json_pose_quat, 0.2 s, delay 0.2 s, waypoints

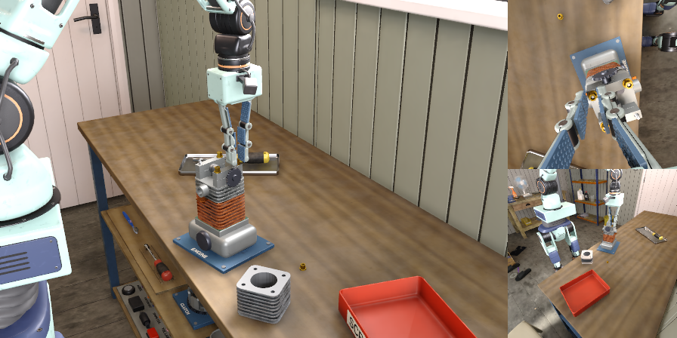R 465 207 227, 0 1 -100, -96 -27 0, 17. Base. Camera 97 -823 680, 33 85 -41, 93 -38 -3
{"arm": {"position": [0.465, 0.207, 0.227], "rotation": [0.002, -0.798, 0.602, 0.004], "gripper": 0.017}, "base": [0.000, 0.000, 0.000]}

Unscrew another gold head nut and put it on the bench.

{"arm": {"position": [0.466, 0.206, 0.227], "rotation": [-0.001, -0.652, 0.758, 0.005]}}
